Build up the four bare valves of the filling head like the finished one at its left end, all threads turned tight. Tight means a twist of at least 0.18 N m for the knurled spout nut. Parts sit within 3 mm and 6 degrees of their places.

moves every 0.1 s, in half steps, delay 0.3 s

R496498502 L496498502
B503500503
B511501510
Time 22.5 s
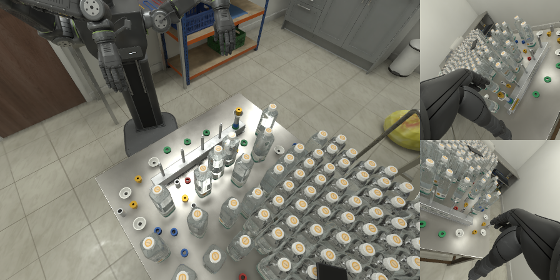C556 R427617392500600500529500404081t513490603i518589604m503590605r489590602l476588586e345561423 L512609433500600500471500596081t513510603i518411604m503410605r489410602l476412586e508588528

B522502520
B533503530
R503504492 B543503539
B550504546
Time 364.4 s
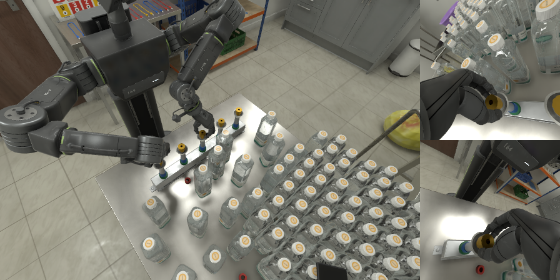C556 R457663339501599486490514599023t513521605i520557606m506556606r492534556l482533550e390601327 L496663370487599504404486523024t512481605i521444606m505444606r492467555l482467550e514577429

R500498500498624500500r500500498l501500498 L498498500500624500500t500492498i499504499m500505498l501499498e558516565
R502498500498646500500m500493498r500500498e416490505 L496498500500646500500r500500498l500500498
R502498500500654500500t503512497r500500498l500500498e416492507 L496500500498654500500t499490498i499505499m500505499r500500498l500500498e565534579
R500498498502656498500e423494510 L496500502498656502500t499489497m500506498r500500498l500500498
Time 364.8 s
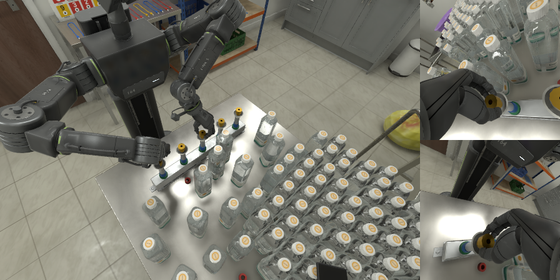C556 R457663339499599486506514599021t512523604i520556606m505556605r492534553l482533548e388600327 L496663370487599506409486538021t513478604i520445605m505444605r492467553l483467548e516578431

R500498498502656498500r499500498l500500498e435498509 L496498500498656502500t499488497i499506499m500507498r500500498e563562563
R498498498500656498500e452498508 L496498500498656502500r500500498l500499498e566590547
R498498500500656498500e478496506 L498500500496656500500i499507498r499499498
R498498500500658496500i498488497r500501498l500501499e502492502 L498500502496656502500t499488497i499506498
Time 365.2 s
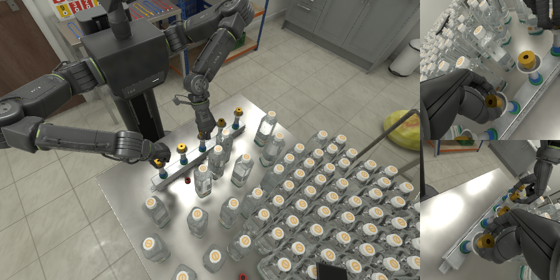C556 R457663339489599489569516570021t512523604i520556606m505556605r492534551l483533546e375598328 L496663370494599514456485589021t514478604i520445605m505444605r492467551l482467546e526582443

R498498498498658496500 L498500502498656502500
R498498498498658496500 L496498502498658504500
R498500498498658498500e585454509 L496498504500658504500e495562434
R496500500498656498500t502511497i499490497m500494498r500501499l500501499e607428527 L498500504500656504500t497489497i499505499m500505499r500499499l500499499e477530422
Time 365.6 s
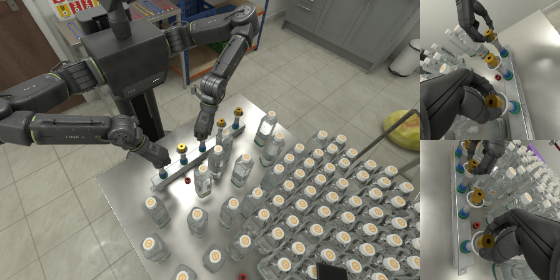C556 R457663338484599503597517482021t512523604i520556606m505556605r492534549l482533544e369597329 L496663370508599513549484586021t514478604i520445605m505445605r492466548l482466544e535596449

R496498500496620498500t501505499i500496499m500498499e595424534 L498498502500620504500t499495499i500502500m500502500r500499500e472502432
R496498502496568500500t500501500i500501500m500501500r500499500l500500501 Lt500501500i500499500m500500499r500501500l500501500
R498498502498494500500t501500500i500502500m500502500r500499501l500499501 L498498500500494502500t500501500m500499500r500501501l500501501
R500498504500426500500t501499500i499503500m500502500 L498500498500426500500t500502500i500499500m500498500e509478533
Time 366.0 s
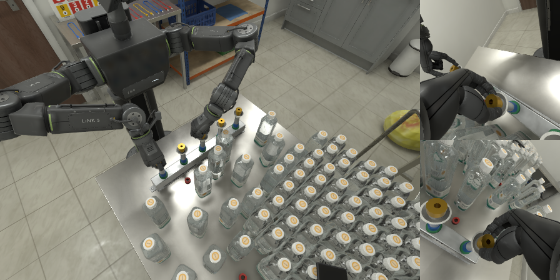C556 R457663338493599514549516414021t512522604i520555606m505555605r492535548l482534544e380591330 L496663371515599503597485518021t514478604i520445605m505445605r491466548l482466543e536607440

R500498502500378500500t501498500i500503500m500502500e416552477 L498500498500376498500t500502500i500498500m500497500
R500498504500356500500t501497500i500504500m500504500 L498498498500354498500t500504500i500496500m500496500
R498498504500348498500t500494500i500507500m500507500r500500502l501499502e414578477 L498496500500348500500t499505500i500494500m500494500r500500502l500500502
R498498502500346498500t500496500i500505499m500505500r500501504 L500496500498348502500r500499504l500500503e467396535
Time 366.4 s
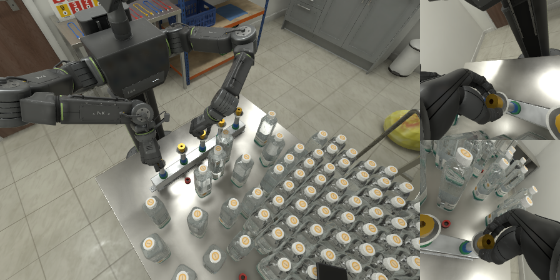C556 R457663338495599514535515408024t512520605i520557606m505557605r492534548l482534544e384586333 L496663370514599500599486503025t514480605i520443605m505443605r492466548l482466544e534606438

R500498502500350496500r500500504l500500504 L500496500496352502500t499502500r500500504
R500498500500356496500t501499500i500500499l500500503 L500496502496358502500r500501503l501502503
R500498502502360496500r500500502 L500498504498360502500r500501503l501501503e432408476
R498498502502356496500r500500502l500500501 L500498504500356502500r500500502e474476472
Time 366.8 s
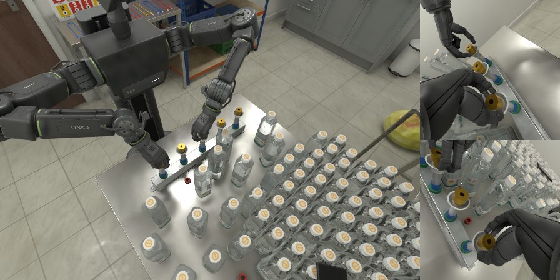C556 R457663339485599506591516463035t512516605i520564606m505563605r492534550l482533545e371596329 L496664370511599512565484575035t514484605i520437605m505437605r492466550l481466545e534594447

R500498506502350498500l500500502 L502498502498350500500e507530463
R502500506502346498500r500500502e569528484 L506496500496346498500r500499501l500500501
R500500506502344498500t500506500i500496500m500495500e588506491 L506496500496344498500t499495500i500505500m500505500
R497500506502344498500e597468504 L502496502498344498500r500500501
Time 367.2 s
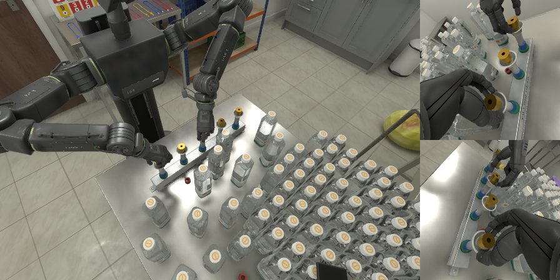C556 R457663338485599495594516531036t513515605i520564605m505564605r492534553l482533548e370604327 L495664371501599515502485599036t513485605i520437605m505436605r492467554l482467549e523577445

R496498504502366498500i500496500m500495500e594448514 L498498504500366498500t500495500i500505500m500505500e432478425
R498496504500412498500t500505500i500496500m500495500 L496498504500412498500t500495500i500505500m500505500
R500496502t500505500i500496500m500495500 L498498504500456498500t500496500i500505500m500505500
Rt500505500i500496500m500495500 Lt500495500i500505500m500501500
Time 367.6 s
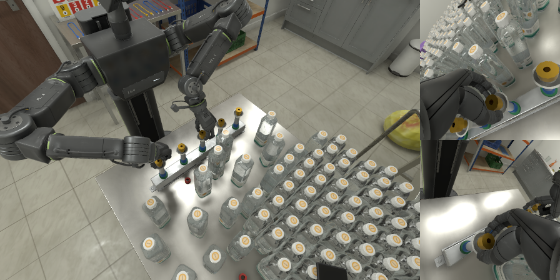C556 R457664338494599487538515591032t513517605i520562605m505562605r492534555l482533550e382606325 L496663370489599510427485567032t513483605i520439605m505439605r492466555l482467550e520579435

Rt500500499i500496500m500500499 Lt500498499i499501499m500502499
Rt500504499i500499500m500497499 Lt501493498i499503499m500504498r500500499
R498498502500506500500t500509497i499497499m500495498r500500498l501500499 L498500502500506500500t501490497i499505498m500507497r500500497l501500498
R500498502500544500500t500513497i499495499m500493498l501500498e480490502 L500500502500544500500t501491498m500506498
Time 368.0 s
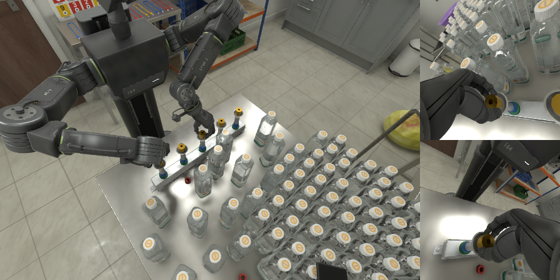C556 R457663339502599486491514599022t513522605i520557605m505557606r492534555l482533550e390601327 L496663370486599503404486524023t512478605i521444606m505442606r492466556l482467550e513576429

R500498502500592500500r500500497 L500498500500590500500
R502498502498630502500t500509498i499496499l501500498e426492502 L498498500500630500500r500500498l501500498e558516567
R502498502500648500500t501510497i499495498r500500498l501500498 L496498500500648500500t500490497r500500498e573538578
R502498500500654500500t502512497m500492497r500500498e420494509 L496498502500654500500t500489497i499505499m500506498r500500498l500500498
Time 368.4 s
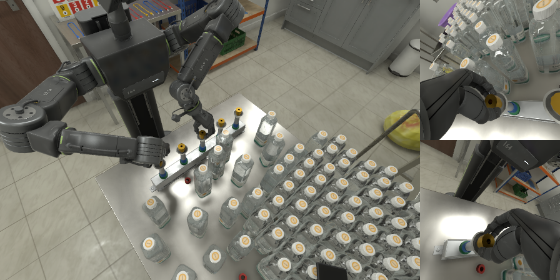C556 R457663338502599486492514599021t513523604i520557605m505557606r492534555l482533550e389600327 L496663370487599503404486525021t513477604i520444605m506443605r492466554l482467549e514577430

R502498500502654498500t502514496i499494498r500500498l500500498e427494510 L498498502498654500500t500487497i499506499r500500498l500500498e574566572
R500498500502654498500r500500498l500500498e441500509 L498498502498656500500r500500498
R500498500500654498500t502513496m499492497r500500498l500500498e460498507 L498498502498656500500m499507498r500500498l500500498
R500498500500656498500r500500498l500500498e484500503 L498500500498654502500i499507498r500499498
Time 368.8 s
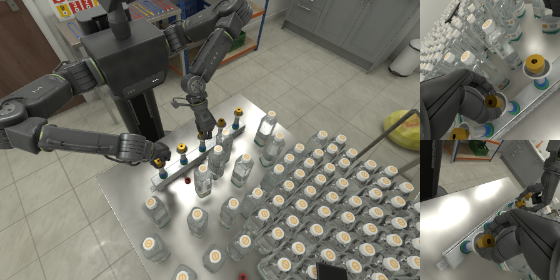C556 R457663338490599488565516574021t512523604i520556605m506557605r492534552l483533547e377598328 L496663370493599513451485586021t513477604i520445605m506443605r492467551l483467546e524581441

R500498500500656498500 L498500500498654502500l500499499
R500498498500656498500 L498500502498656504500
R500498498498656498500t502512497r499501499l500501499 L498498504498658504500e508578447
R500498498498658498500e591450510 L498500504500658504500t496487496m500505498r500499499l500499499
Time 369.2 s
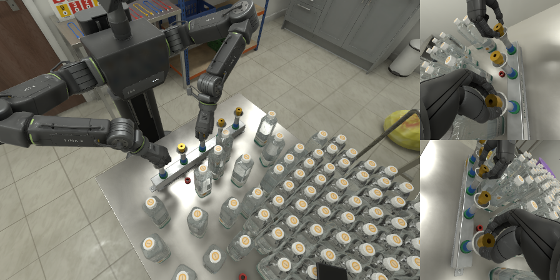C556 R457664339484599500599516499020t513524604i520557605m505557605r492534549l483533545e369598329 L496663370506599514534484593021t514477605i520444605m505444605r492467549l482467544e533592449

R498498498496652500500t501510498i499495499m500493498e608432525 L496500504500652504500t497490497i499506499m500504499e475522420
R498498498496612500500t500504499i500498500m500498500r501500500e587440527 L496498502500610504500t499496499i500502499m500502499l501500500
R498498500496556502500t500501500i500501500m500501500r501499501l500499500 L496498500500556502500t500501500i500500499m500501500r500501501l500501501
R498498500494486500500t501500500i500502500m500502500 L498498500502482504500t500502500i500499500m500499500e500490506
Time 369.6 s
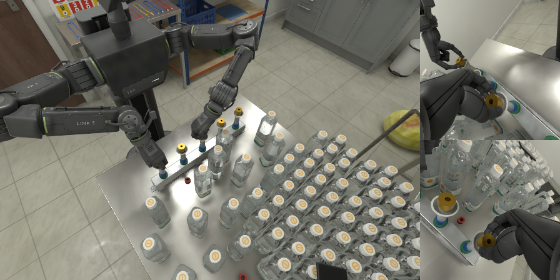C556 R457664339491599513563516424020t513524604i520557605m505556605r492535548l482534543e377593330 L496663370514599505593485534021t515477605i520444605m505444605r492466548l482466544e536606443

R498498502494428499500t501499500i500503500m500502500 L498498500500422506500t500502500i500499500m500498500
R498498504492392495500t501499499i500503500m500503500e418546481 L500498500499382510500t499502500i500498500m500497500e520472569
R499498506489376493500t500495499i500506500m500505500l500500501e402568478 L500498502497366512500t499505500i500495500m500495500
R496498504491372489500t500494499i500504500r500500502l500500503 L500498502493362513500t498506500i500494500m500495500r500500502l501500503
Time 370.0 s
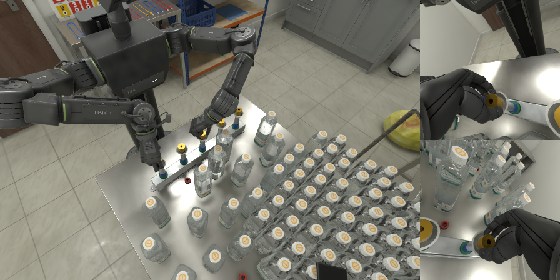C556 R457663338497599514525514404023t512521605i520557605m505558605r492534549l482533543e386586333 L496664370513599498599486492024t516479605i520443605m505443605r492466548l482467544e534606436

R496498502491372489500t500495500m500503500r499501504l500500505 L498496502491362511500r499499504e480408554
R496498500495386486500r499500504e427554496 L496496502489376509500t498502500i500498500r500500504l500500502
R498498500495402488500 L498496502489392507500l500500501e434370502
R498498498499414488500r500499502l500500501 L497498506491408507500r500500502l500500501e443404491
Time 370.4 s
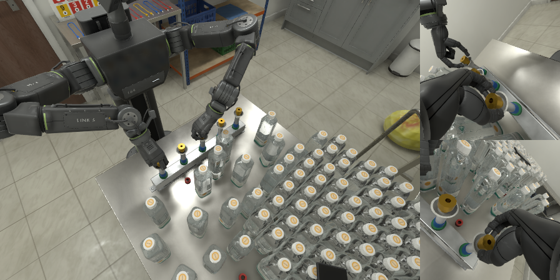C556 R457663339493600507571510430031t513518604i520562605m505561605r492534549l482533544e373594330 L496664370509600504587490549030t515482605i520439605m505439605r492466549l482467544e536600448

R498500498499410492500i500501500r500500502l500500501 L497498506494404504500e481474492
R500500500500396496500l501500501 L496498504496388502500r500500502l500500501e519538484
R502498502500382496500l501500501 L502496498496370500500r500500502l500500501
R502498502500374498500r500500501 L506494496494360499500l500500501
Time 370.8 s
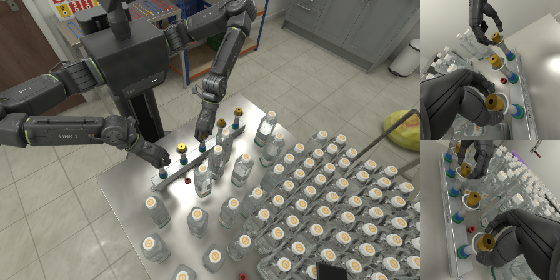C556 R457663339497600501600503491036t513514604i520563605m505563605r492534553l482533548e363601330 L496664370502600502530498595036t513485605i520436605m505437605r492466553l482467547e528582451

R500498502502370498500 L502494496496358498500l500500501e452486404
R498498504502370498500m500499499e589520481 L496496498498358498500t500499500m500501500l500500502e414452389
R498496504502370498500t500505500i500496500m500495499 L496496500500358498500t500494500i500505500m500505500e376426386
R500496506502370498500m500495500e612482497 L498498502500358496500e371436394
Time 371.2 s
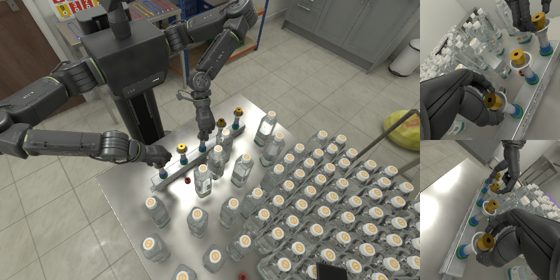C556 R457664338498600499587502550037t513514604i520564605m505563605r492534555l482533550e366608327 L496664371500600502465498594036t513485605i520436605m505437605r492466555l482467548e529586446

R500498504502396498500i500496500e599462506 L500496504500386496500t500495500i500505500m500505500e393458421
R502498504500434500500t500504500i500496500m500496500 L500498504500428496500t500495500i500505500m500505500
Ri500496500m500495500 L500498504t500495500i500505500m500505500
Rt500503500i500496500m501500500 Lt499500500i500505500m500503500
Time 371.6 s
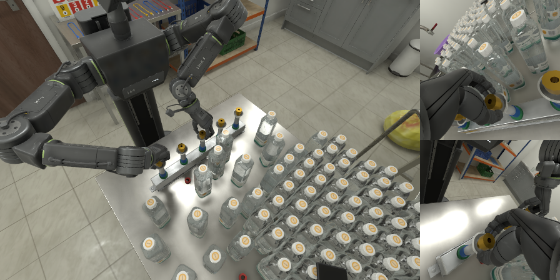C556 R457664338499600499532501595030t513518604i520561605m505560605r492534555l482533550e380610325 L496664370499600501409499541029t513481605i520440605m505440605r492466555l482467550e514577429

Rt500504500i500496500m500501500 L498498502t500499499i499501500
Rt499500500i500500501m500499500 Lt500493498i499502499m500504498l501500499
Rt500504499i499499500m500496499r500500499 L498498502500510502500t501487497i499505499m500506498r500500497l501500498
Rt500508498i499496499m500494498r500500498l500500498 L500500502500550502500t501484496i499507498m500508497
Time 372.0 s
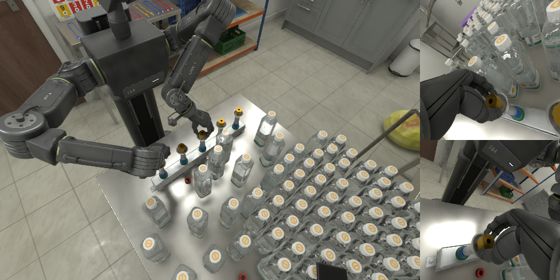C556 R457663339500600500503500600024t513521604i520557605m505557606r492534555l482533550e388605326 L496663370500600500401500511023t513479605i521444606m505444606r492466555l482467550e506574423

Rt501509498i499495498r500500497 L500498502500594502500i499508498m500509497l500500498e545494556
L500500504500630500500t501484495m500509496r500500498l500500498e579512584
Ri500495499m500494499r500500498l501500498 L498498504498640500500t501482495i499508498r500500498e607542599
R500498502r500500498 L498498504498624500500t502480494m500510496r500500498l501500498e608560595
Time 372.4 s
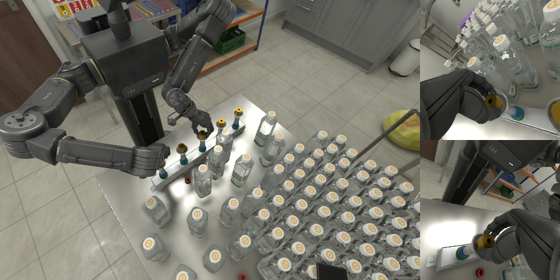C556 R457663338500600499503501600022t513522604i520557606m505557605r492534555l482533549e388605326 L496663370500600501402500518021t513477604i520445605m505444606r492466553l482467549e507574424

Rt500509498r500500498l501501498 L500498502498600500500t502478493i498509497m500511496r500500498e591566583
Rr500500498l500500498 L500498502498584500500r500500498l500500498e568560569
L500498500498576500500t500479493i498510497r500500498l500500498
Rr500500498l500500498 L500498500498574500500m500510496r500500498e542546551
